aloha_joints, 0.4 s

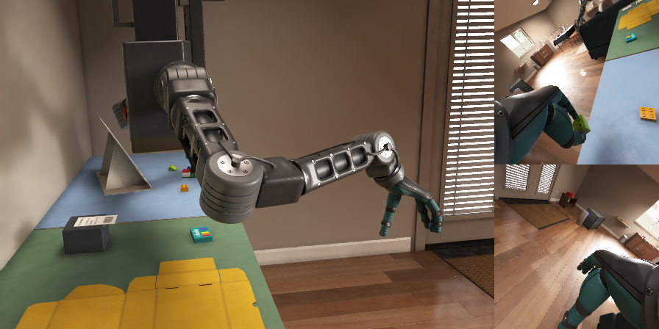R joints 0 65 -6 114 48 -61 28, 506 -406 927, 0 0 -100, 100 0 0, 96, tips 15 -12 123, 21 106 124, 4 106 125, -13 107 122. L joints -47 52 61 85 103 -93 -88, 233 659 932, 1 -1 -100, -60 80 -2, 14, tips 15 -27 124, 15 -69 125, 7 -45 63, -11 -43 56. Torso joints 455. Base. Camera -94 -1312 1334, 24 94 -23, 97 -25 -3
[-0.826, 0.899, 1.058, 1.490, 1.790, -1.628, -1.529, 0.15, 0.015, -0.027, 0.124, 0.015, -0.069, 0.125, 0.007, -0.045, 0.063, -0.011, -0.043, 0.056, -0.007, 1.130, -0.106, 1.989, 0.838, -1.066, 0.485, 1.00, 0.015, -0.012, 0.123, 0.021, 0.106, 0.124, 0.004, 0.106, 0.125, -0.013, 0.107, 0.122, 0.455, 0.000, 0.000, 0.000]

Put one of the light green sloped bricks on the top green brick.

[-0.812, 0.746, 1.224, 1.593, 1.605, -1.433, -1.022, 0.00, 0.016, -0.041, 0.120, 0.017, -0.054, 0.121, 0.007, -0.045, 0.063, -0.011, -0.043, 0.055, -0.007, 1.129, -0.107, 1.990, 0.836, -1.067, 0.486, 1.00, 0.015, -0.012, 0.123, 0.021, 0.106, 0.124, 0.004, 0.106, 0.125, -0.013, 0.107, 0.122, 0.455, 0.000, 0.000, 0.000]
